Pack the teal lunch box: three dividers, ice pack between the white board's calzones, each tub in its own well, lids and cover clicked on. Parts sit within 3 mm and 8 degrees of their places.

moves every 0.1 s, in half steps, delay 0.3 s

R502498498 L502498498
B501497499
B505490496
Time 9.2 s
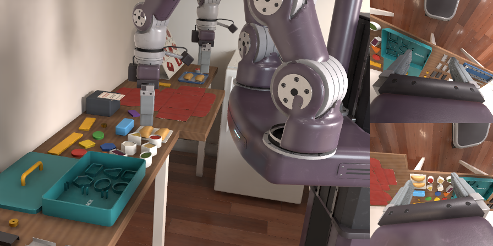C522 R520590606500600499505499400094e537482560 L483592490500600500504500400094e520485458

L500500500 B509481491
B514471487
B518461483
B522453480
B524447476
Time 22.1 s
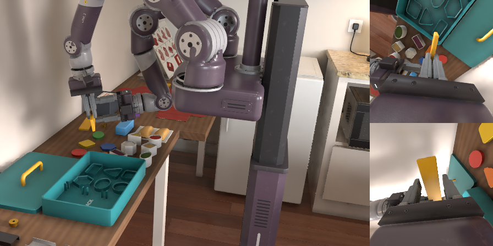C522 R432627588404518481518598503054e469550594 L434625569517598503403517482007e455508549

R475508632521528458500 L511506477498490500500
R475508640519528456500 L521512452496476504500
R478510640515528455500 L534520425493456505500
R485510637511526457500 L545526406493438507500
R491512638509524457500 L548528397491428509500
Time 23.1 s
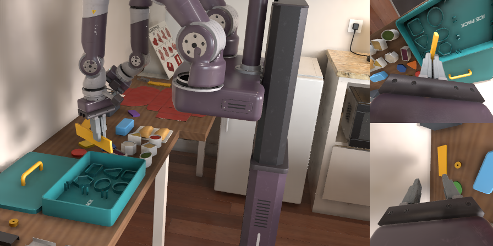C522 R425634648438575522578563505054e470522630 L446633541507600504434508426007e453507536

R453546527478502443500 L529530441496464504500
R470564513472500441500 L521534454496472504500
R491568505477500451500 L515530470498482502500
R504562498489500475500 L510520485
R504544498 L505512494
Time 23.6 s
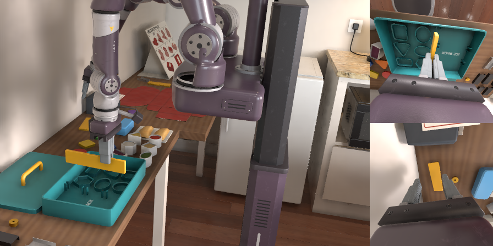C522 R413646662483598507598517494054e463530639 L454641522501600501473501404007e461513521

R504526496500500502500 L504506498500500502500
R502512498
R502506500
R500502500
hold
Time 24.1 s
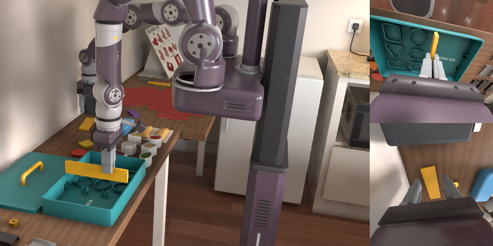C522 R413658662501600499600499493054e460553641 L455646519500600500479500402007e464519518

hold
L500498498
hold
hold
hold
R498504500500498500497 L502502498
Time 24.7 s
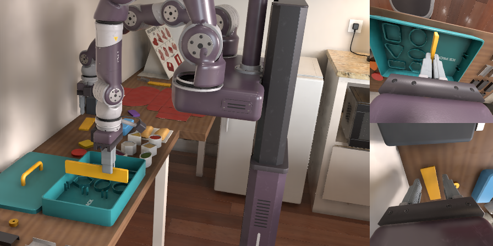C522 R413659662500600499600500493054e460555641 L455646519500600500479500402007e464519518

R496512502500496500497 L500504498
R496522502500494500500 L500508498
R496528502 L500512498
R498526500 L502516498
R502518498 L502518500
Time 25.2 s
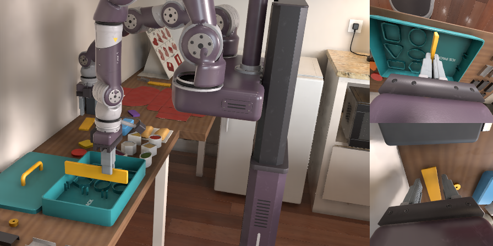C522 R412661662500600499600500495051e460557641 L455646519500600500479500402007e464519518

R502510498 L502520500
L504520498
L502520498
R502498500 L502522500
L502520500
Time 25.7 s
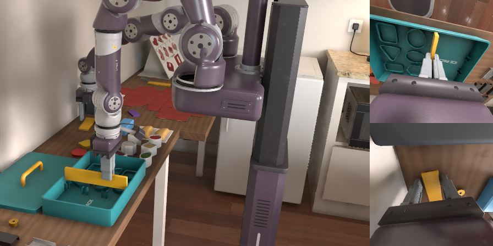C522 R411667662500600499600500496051e461565641 L455652519501600500479500402007e463524518

L502520498
R502498498 L500516498
L500512500
L502508500
L502506500
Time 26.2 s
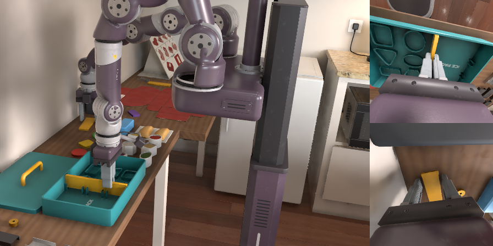C522 R411667663500600499600500496051e461566641 L455657519501600500479500402007e464530518

hold
L500500498
hold
hold
hold
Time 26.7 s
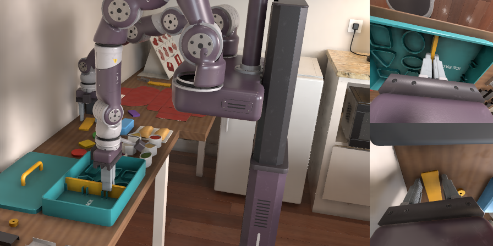C522 R411667663500600499600500496051e461566640 L455659519500600500479500402007e464533518

hold
R500496498
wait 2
R502498498
hold
R502498498500500500460 L502500500500498502517
R502498498500500500460
R502498498500500500460 L502498498500500500500
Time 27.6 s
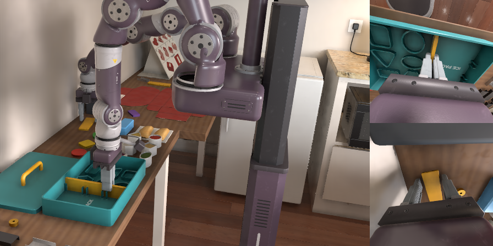C522 R411667662500600499600500496051e461566640 L455659519500600500479500402007e464533518

L502498498
R502494498 L502498500
R502480498 L502488500
R502458500502500502500 L502472498
R500424500507500513500 L500450500500502500500
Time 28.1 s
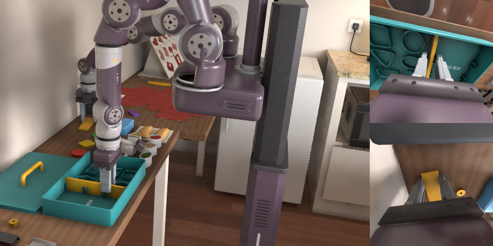C522 R411667662500600499600500496039e461566640 L455659519500600500479500402024e464533518

R502400498511500525500 L499434506500506500500
R517398492519500544500 L493430525502516498500
R536410486528500557500 L485436545502528496500
R544422465529498566500 L477442562505538494500
R537434434527496569500 L469444577505548492500
